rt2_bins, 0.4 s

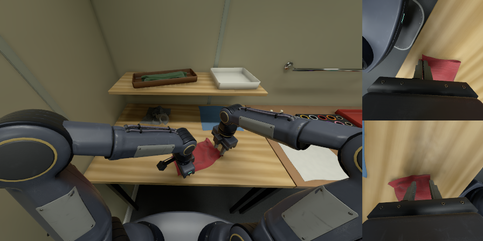R 402 -189 43, 0 1 -100, -90 -43 0, 34. L 303 -8 14, 1 0 -100, 90 43 1, 2. Base. Head 0 42. Camera 55 -1 549, 74 0 -67, 0 -100 0

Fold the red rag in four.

0 129 125 126 128 128 128 176 128 128 128 128 128 128 245 128 128 128 128 128
